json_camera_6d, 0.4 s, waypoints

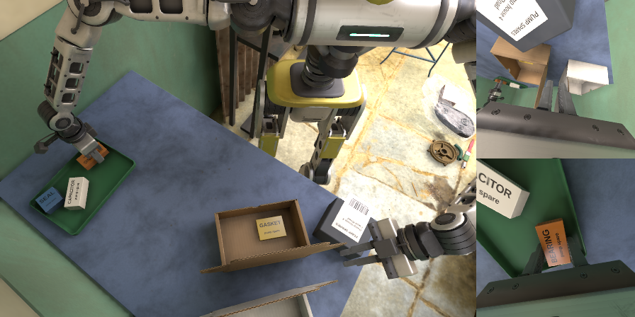R -442 -14 856, -3 44 90, -77 -58 26, 43. L 248 224 630, -72 42 56, 18 89 -43, 12. Base. Camera 802, 3 -44 -90
{"right": {"position": [-0.442, -0.014, 0.856], "rotation": [-0.635, 0.685, -0.356, -0.772, -0.582, 0.256], "gripper": 0.043}, "left": {"position": [0.248, 0.224, 0.630], "rotation": [0.674, 0.202, 0.710, 0.183, 0.886, -0.426], "gripper": 0.012}, "base": [0.000, 0.000, 0.000]}

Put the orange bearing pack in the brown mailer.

{"right": {"position": [-0.403, -0.021, 0.798], "rotation": [-0.669, 0.658, -0.346, -0.742, -0.613, 0.270], "gripper": 0.042}, "left": {"position": [0.249, 0.224, 0.630], "rotation": [0.674, 0.203, 0.710, 0.183, 0.886, -0.426], "gripper": 0.012}, "base": [0.000, 0.000, 0.000]}
